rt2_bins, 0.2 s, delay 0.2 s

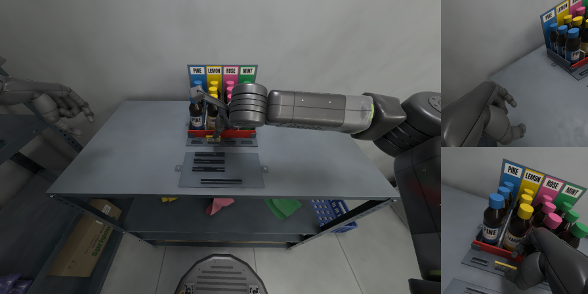R 511 29 962, 9 34 -94, 99 -10 5, 11, tips 15 27 124, 15 63 126, 6 44 67, -10 42 59, -22 41 53. L 425 361 1055, 1 -18 -98, -100 -2 0, 22, tips 15 -21 124, 15 -73 126, 6 -43 74, -10 -40 66, -22 -39 59. Base. Head 2 40. Camera 141 5 1292, 67 2 -74, 3 -100 0

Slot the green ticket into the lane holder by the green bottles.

0 122 86 129 116 127 131 236 128 129 128 128 128 128 128 128 129 128 128 129 129 127 130 128 127 128 128 128 128 197 128 128 128 128 128 128 128 128 128 128 128 128 128 128 128 128 128 128 128 128
